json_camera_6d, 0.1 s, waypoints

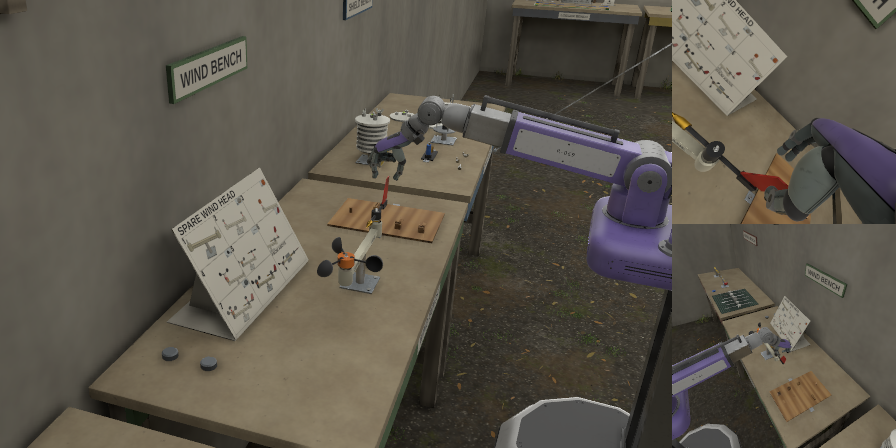R 142 -143 1898, -3 87 49, -96 -16 23, 44, tips 15 18 122, 24 77 123, 7 77 122, -9 31 78, -18 32 70. Base. Camera 938, 2 -90 -44
{"arm": {"position": [0.142, -0.143, 1.898], "rotation": [-0.276, 0.468, -0.839, -0.961, -0.158, 0.228], "gripper": 0.044, "thumb": [0.015, 0.018, 0.122], "index": [0.024, 0.077, 0.123], "middle": [0.007, 0.077, 0.122], "ring": [-0.009, 0.031, 0.078], "little": [-0.018, 0.032, 0.070]}, "base": [0.000, 0.000, 0.000]}

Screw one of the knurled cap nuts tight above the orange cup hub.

{"arm": {"position": [0.142, -0.142, 1.898], "rotation": [-0.276, 0.468, -0.839, -0.961, -0.158, 0.227], "gripper": 0.044, "thumb": [0.015, 0.018, 0.122], "index": [0.023, 0.077, 0.123], "middle": [0.007, 0.077, 0.122], "ring": [-0.008, 0.031, 0.077], "little": [-0.018, 0.033, 0.071]}, "base": [0.000, 0.000, 0.000]}
